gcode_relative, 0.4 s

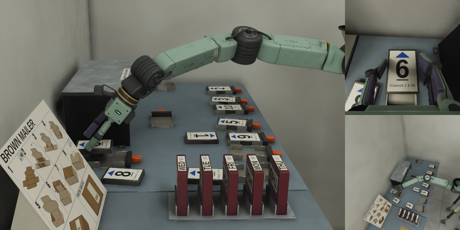R 945 430 69, 61 20 -77, 31 -95 0, 69. Base. Camera 437 1551 549, 23 -92 -32, -97 -24 0

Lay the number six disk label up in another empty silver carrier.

G91 G1 X-3.8 Y-0.3 Z-6.1 A0.2 B0.1 C-1.3 S60.4
